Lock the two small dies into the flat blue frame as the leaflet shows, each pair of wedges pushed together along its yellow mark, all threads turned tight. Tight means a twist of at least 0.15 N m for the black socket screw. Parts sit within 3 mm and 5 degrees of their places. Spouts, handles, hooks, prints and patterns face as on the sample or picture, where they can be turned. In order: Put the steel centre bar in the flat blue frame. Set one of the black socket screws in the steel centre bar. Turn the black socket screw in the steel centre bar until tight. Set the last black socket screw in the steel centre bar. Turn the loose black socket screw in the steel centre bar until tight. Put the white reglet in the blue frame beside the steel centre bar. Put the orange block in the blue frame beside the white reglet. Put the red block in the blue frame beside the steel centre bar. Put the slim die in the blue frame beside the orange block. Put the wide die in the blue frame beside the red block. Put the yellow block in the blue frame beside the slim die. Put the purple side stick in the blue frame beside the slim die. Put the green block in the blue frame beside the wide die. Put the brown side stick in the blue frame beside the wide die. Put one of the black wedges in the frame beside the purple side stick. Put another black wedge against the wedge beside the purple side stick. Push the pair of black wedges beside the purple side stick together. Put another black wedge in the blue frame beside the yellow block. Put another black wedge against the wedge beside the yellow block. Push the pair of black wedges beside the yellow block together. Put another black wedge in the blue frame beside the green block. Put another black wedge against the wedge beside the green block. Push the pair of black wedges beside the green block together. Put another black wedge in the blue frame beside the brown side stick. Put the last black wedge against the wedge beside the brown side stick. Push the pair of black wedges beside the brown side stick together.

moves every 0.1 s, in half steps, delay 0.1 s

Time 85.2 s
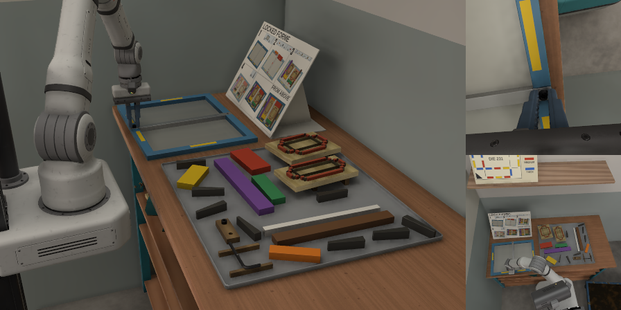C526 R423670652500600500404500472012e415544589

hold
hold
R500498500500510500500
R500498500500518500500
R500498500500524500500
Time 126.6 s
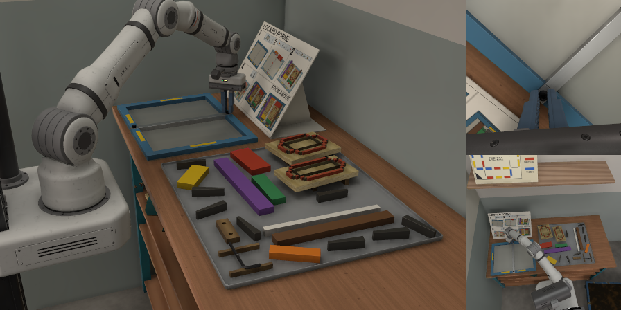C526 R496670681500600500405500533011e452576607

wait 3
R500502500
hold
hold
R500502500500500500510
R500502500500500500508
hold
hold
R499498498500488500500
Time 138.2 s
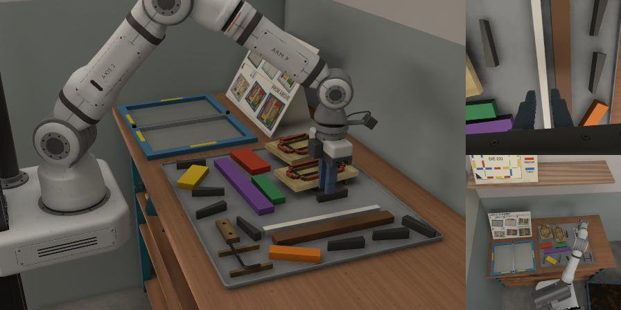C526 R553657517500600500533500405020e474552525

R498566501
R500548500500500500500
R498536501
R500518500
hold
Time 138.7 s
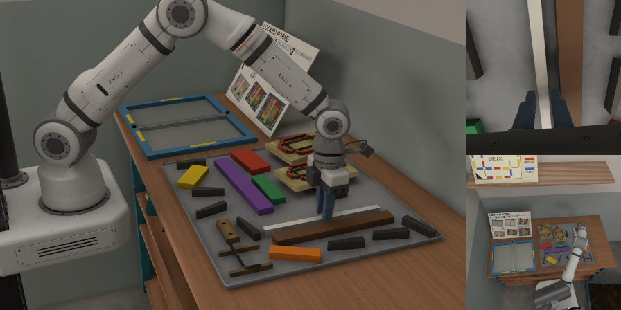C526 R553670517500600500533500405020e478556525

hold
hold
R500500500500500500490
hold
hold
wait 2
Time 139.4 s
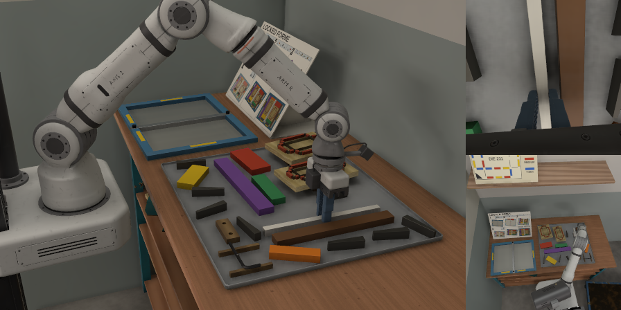C526 R553671517500600500533500405014e479557525

hold
R499486498500500500494
R499464498
R496436505500500500504
R492414513
R478420535
R459448566500498500500
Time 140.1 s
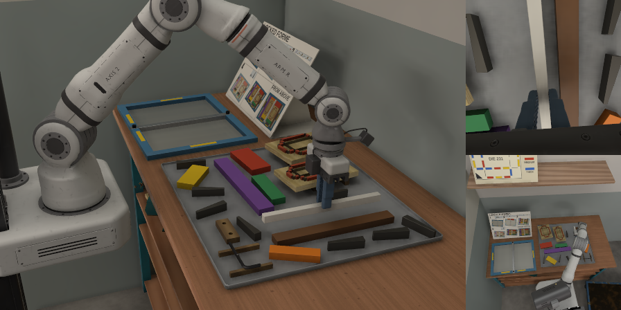C526 R552660518500600500532500405014e474552526

R444478591
R438488600
R437490598
R436492597
R437492598501498502500
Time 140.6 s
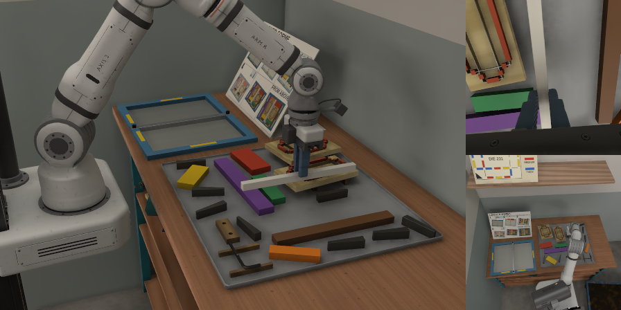C526 R538652541500600500533500406014e459541537

R439492597
R440490599
R439490597500500500500
R437490598
R437492598
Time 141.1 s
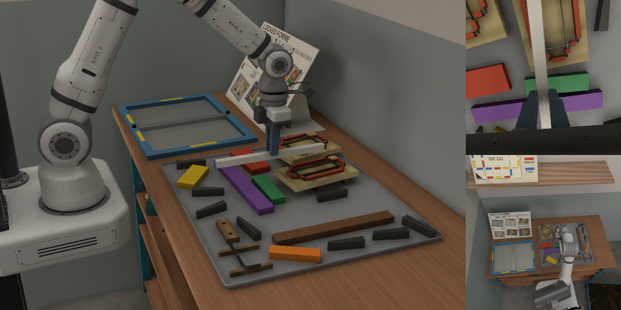C526 R522651566500600500534500406014e449536546

R439492597501498502500
R440490599
R439490597
R437492598
R439492597
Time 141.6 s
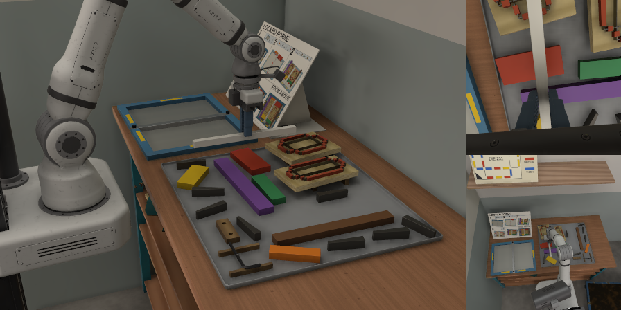C526 R508649588500600500535500406014e443535552

R440492599500498500500
R440490599
R440490599
R440490599
R440492599
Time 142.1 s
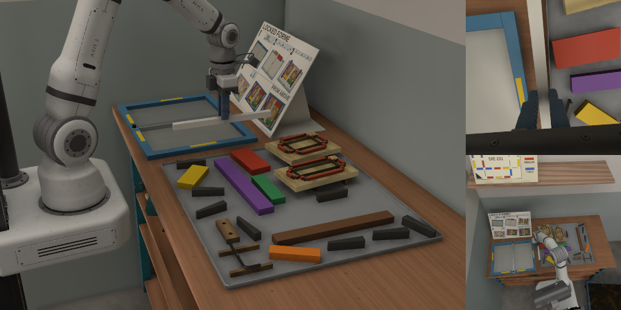C526 R491646615500600500536500407014e436535563

R438494600
R438492600
R439492597503498500500
R439492597
R440492599500498500500
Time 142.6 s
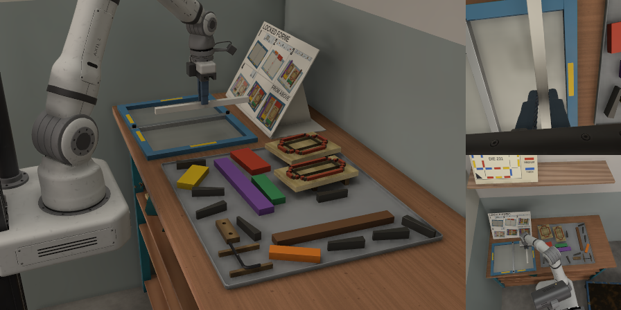C526 R476645640500600500536500407014e433539574

R440492599
R442492598
R441490593
R449492580
R461494562
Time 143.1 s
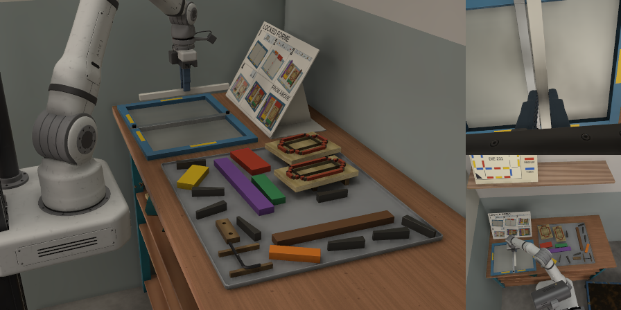C526 R462643662500600500537500407014e430544585

R476496539
R490498517
hold
hold
hold
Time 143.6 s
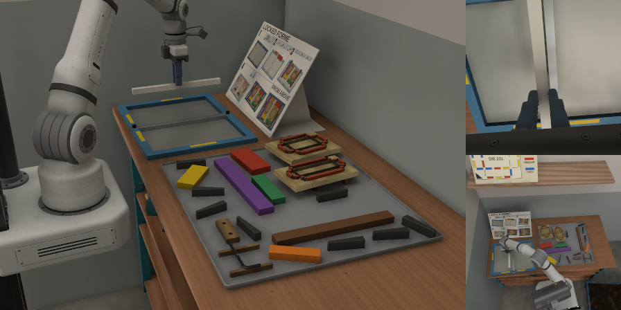C526 R457642671500600500537500407014e428547591

hold
hold
R500516500
R498534501
R498558501
R498570501501500502500
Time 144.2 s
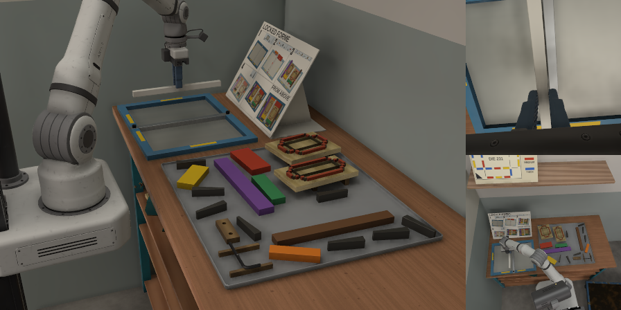C526 R457647672500600500537500407014e429549593

R499578498500500503500
R500574500
R500558500
R500542500
R500526500501500502500
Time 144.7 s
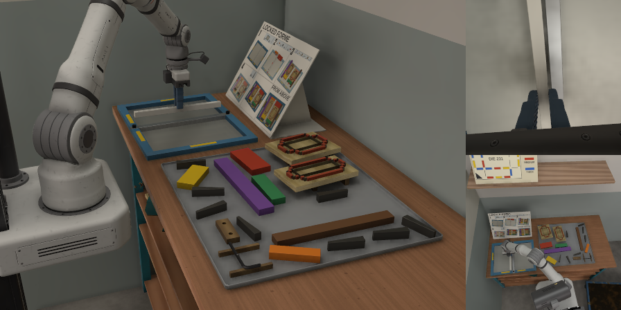C526 R457663672498600500537500407014e431554598

R500518500500500503500
R504508502
R508502504
R508500504
R506500501
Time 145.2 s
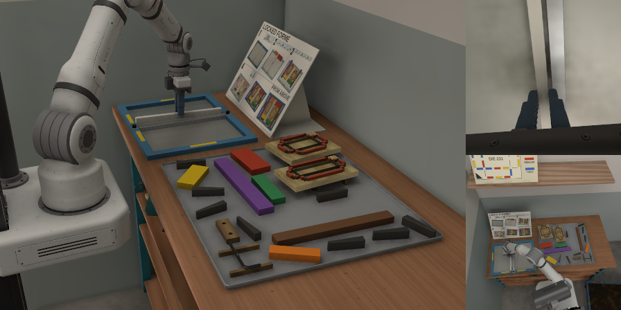C526 R458668672497600499537501407014e433557601

R503504500500500497500
R503508500502500496500
R502514499502500496500
R501514494502500496500
R501510492
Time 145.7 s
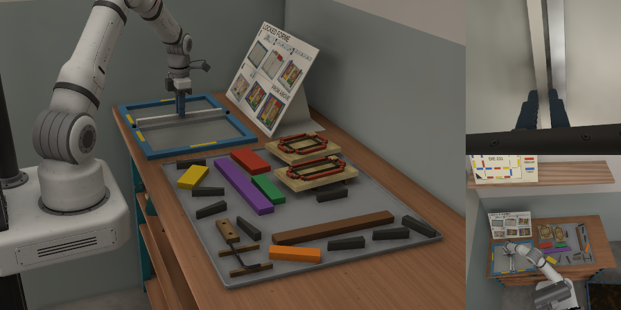C526 R458669672499600500537501407014e432557601

R501504492
hold
hold
hold
R499500498500500500523
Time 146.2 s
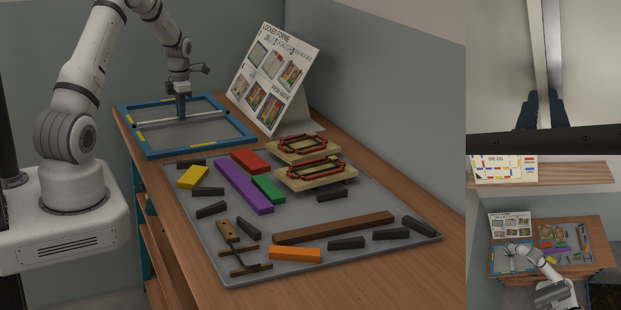C526 R458671671500600501537501407014e432557600

hold
hold
R500498500
hold
hold
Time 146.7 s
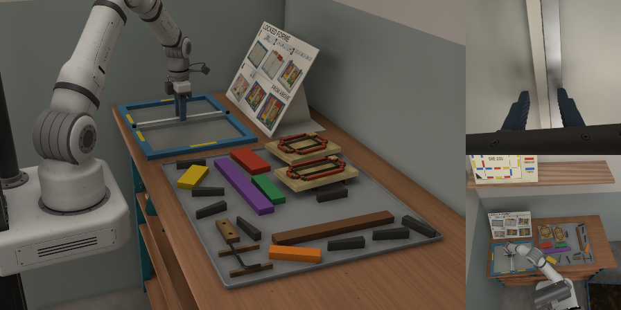C526 R458671671500600501537501407037e432556600

hold
R500498500
R500492503
R500470503500502500500
R502448496500504500500
R513438466500506500500
R526446433498508501500
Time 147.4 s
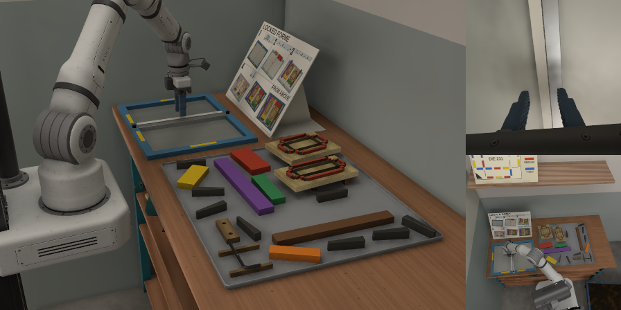C526 R458664670500600501535501406037e431552596

R539464406498510501500
R544482396500508500500
R545496390500508500500
R545498390499508498500
R545498390497508500500
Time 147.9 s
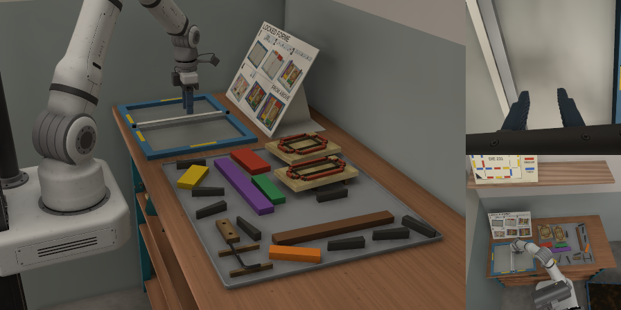C526 R468658646499600501528501404037e434542579

R543496391498508501500
R543498391500508500500
R545498390499508498500
R545498390499508498500
R546498392498508501500
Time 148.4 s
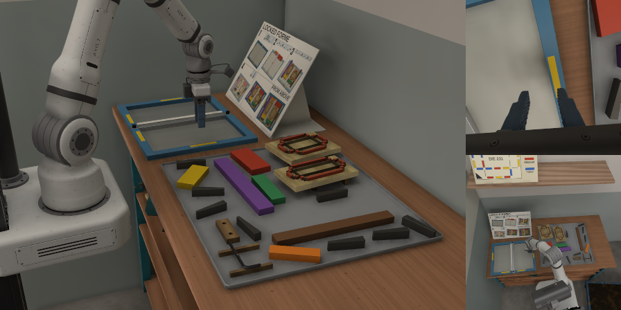C526 R478657621500600501522501402037e435536567

R544498393498508501500
R543498391499508498500
R543496391499508498500
R545496390499508498500
R546498392498508501500
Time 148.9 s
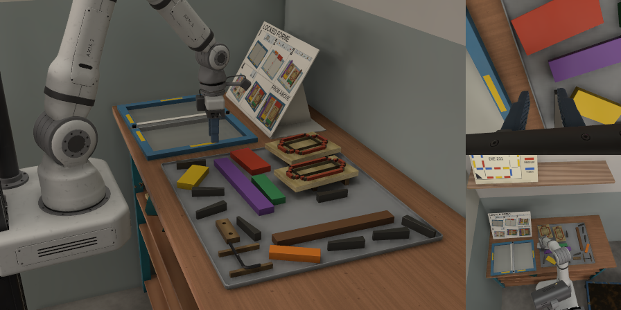C526 R490657591500600501515501401037e436532552

R546498392498508501500
R546496392499508498500
R546498392499508498500
R546498392497508500500
R547498390498508501500
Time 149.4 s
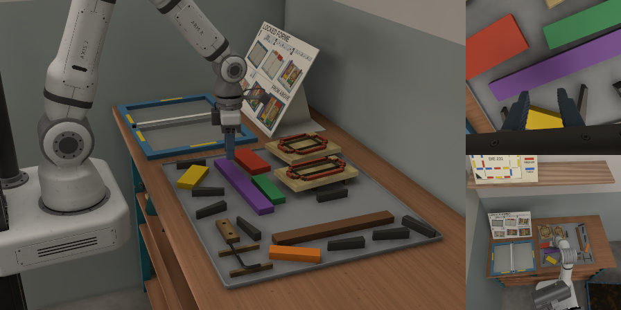C526 R500656566500600501508501400037e438532544

R547498390500508500500
R546498392499508498500
R546498392497508500500
R549498392497508500500
R547498390500508500500
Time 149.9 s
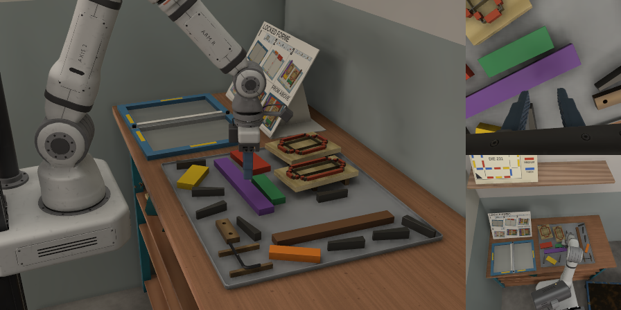C526 R511656539500600501501501400037e444533535

R547498390500508500500
R547498390499508498500
R547498390497508500500
R546498392497508500500
R546500392498508501500
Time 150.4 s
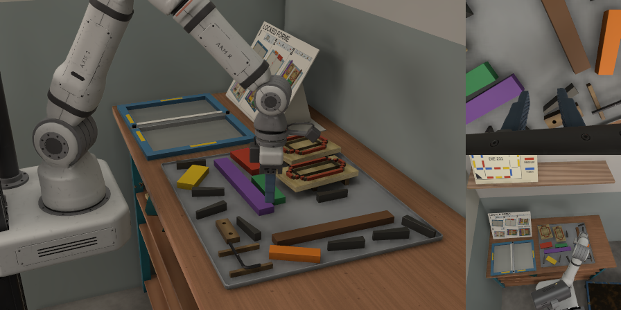C526 R523655511500600501494501400037e452537524

R545506394500506500500
R541512402499506498500
R530524428499508498500
R518530456
R509522481500504500500
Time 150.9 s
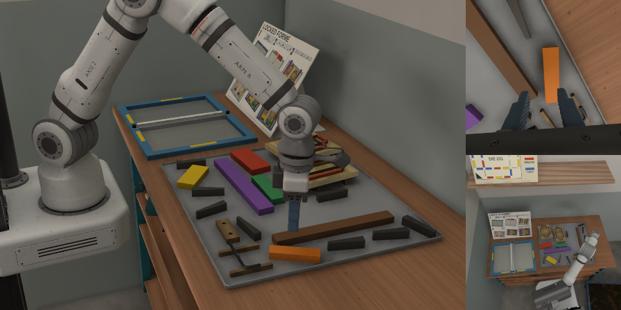C526 R533658486500600501487501401037e463546512

hold
hold
hold
hold
R498516501
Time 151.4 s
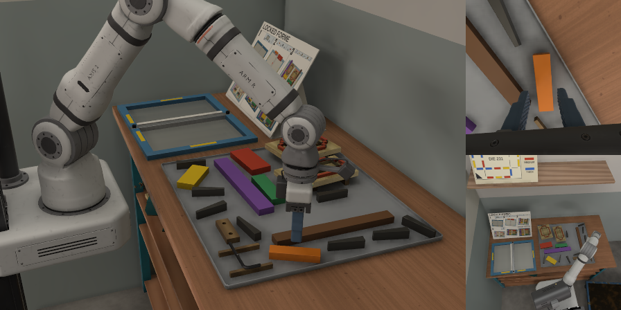C526 R534660484500600501486500401037e464547511

R497532500
R497542500
R497536500
R498530501
R500524500
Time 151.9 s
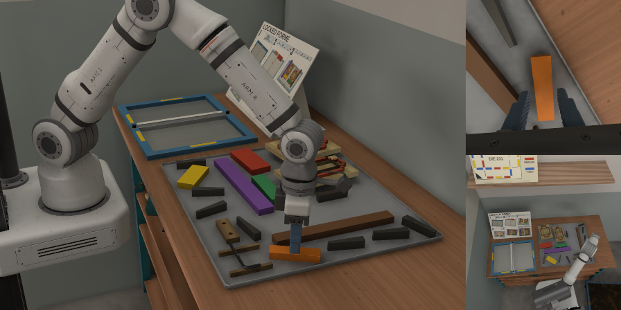C526 R533669484500600501486500401037e467550510

R500514500
R500506500
hold
R500500500
hold
R500500500499500498484
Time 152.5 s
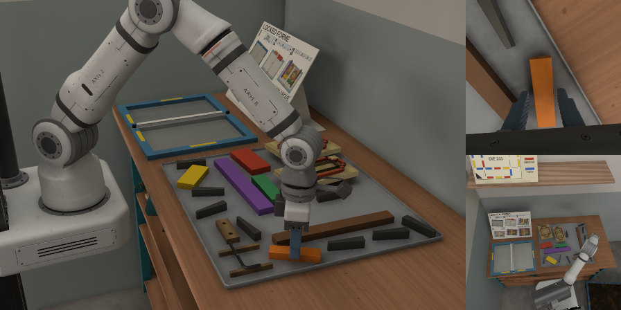C526 R533671484500600501486500401037e468551509

hold
hold
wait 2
R499498498500500500493
R500486500500500500504
R500462500
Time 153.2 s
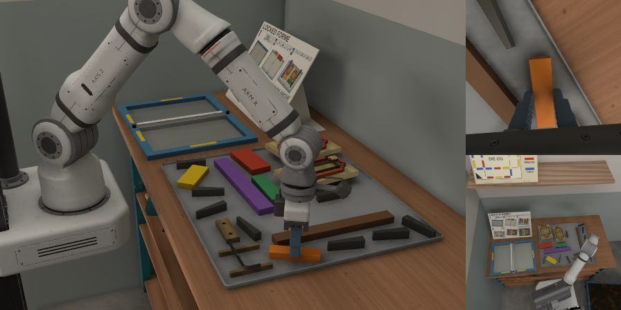C526 R533671484500600500486500401026e468551509

R497436510500506500500
R492420527500514500500
R486430556500518503500
R478456587500516503500
R473484607500514500500
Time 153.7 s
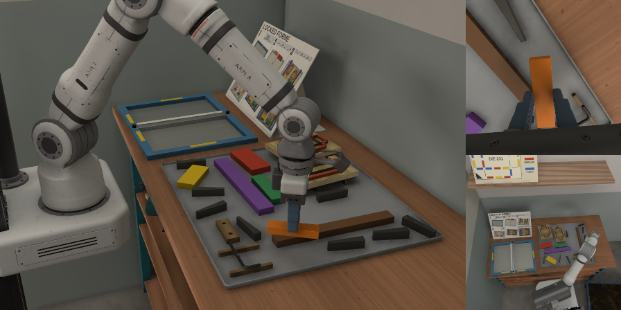C526 R531655492500600500477500403026e459542517

R472496613500514500500
R470498614500514500500
R472500613501514502500
R470500614503514500500
R472500613502516499500
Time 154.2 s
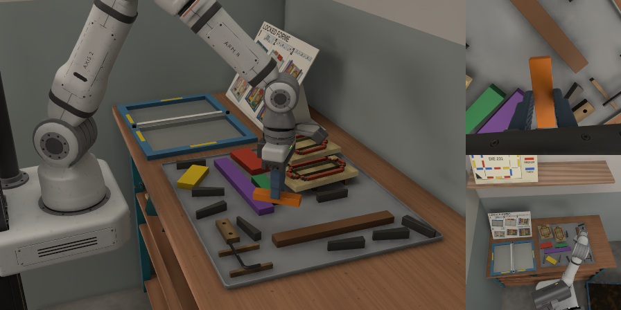C526 R524654520500600499466499406026e452537529

R472498613502516499500
R470498614500514500500
R473500614501514502500
R473500614501514502500
R472500613502516499500
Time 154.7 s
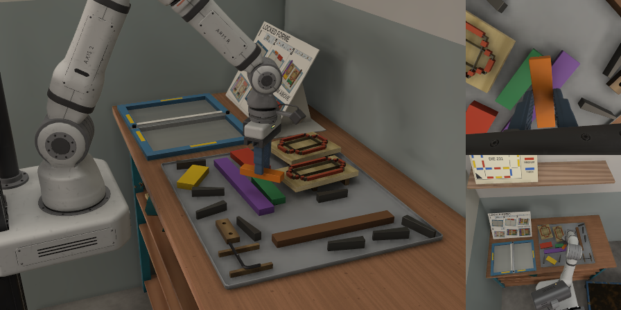C526 R517654549500600500454499411026e448535540

R472498613502516499500
R472500613500516500500
R473500614501514502500
R473500614501514502500
R473500614502514499500
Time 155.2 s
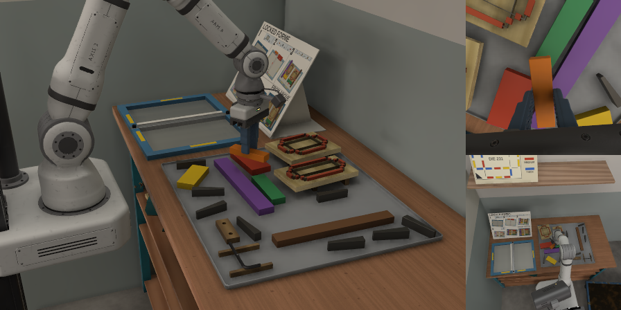C526 R510654578500600500442500418026e446536551

R473500614502516499500
R473500614502516499500
R472500613501514502500
R472500613501514502500
R473500614500514500500
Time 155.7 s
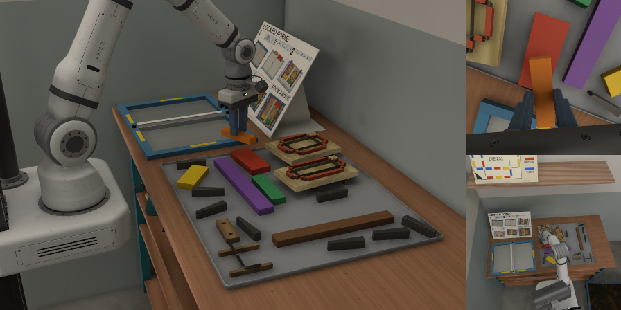C526 R503655606500600500432500427026e445539563

R473500614502516499500
R473500614502516499500
R472498613500514500500
R472498613500514500500
R472500613503514500500
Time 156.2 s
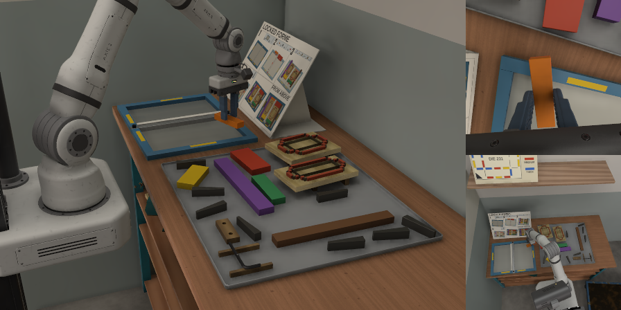C526 R496654635500600499423500436026e445546578

R472500613503516500500
R473500614502516499500
R472500616500514500500
R472500613500514500500
R472500613500514500500
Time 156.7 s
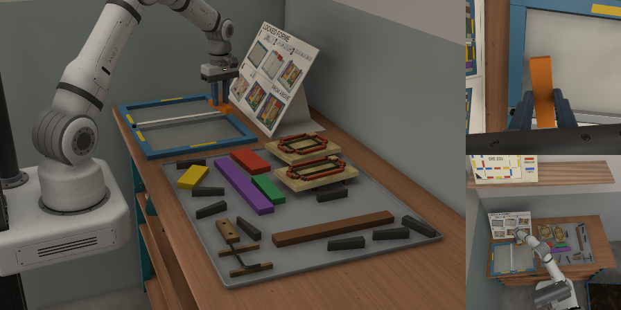C526 R490655661500600500416500446026e445554591

R472502613502514499500
R472506613502514499500
R474510609502514499500
R478518589500512500500
R486528559501512502500
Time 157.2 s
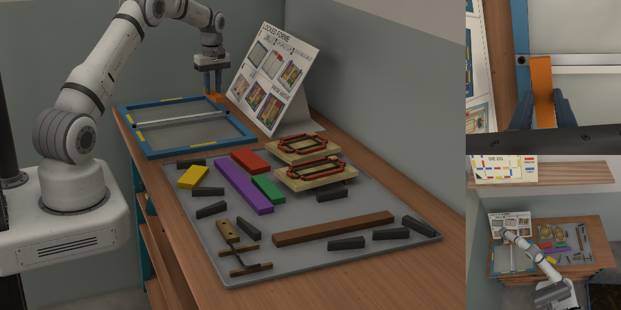C526 R483656692500600500409500458026e444576612

R494526529503510500500
R498514511
hold
hold
hold
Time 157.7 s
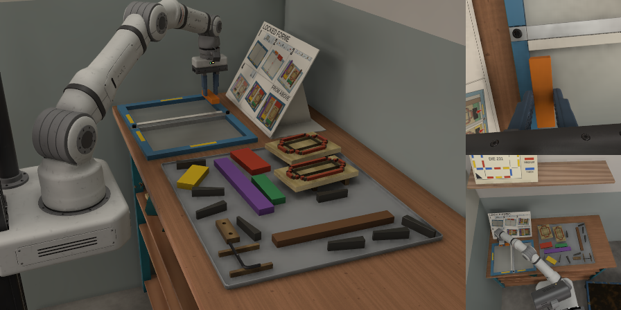C526 R481660698500600501407500463026e444581615

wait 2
R502512499
R500524497500502500500
R500532497
R499528498
R499526498
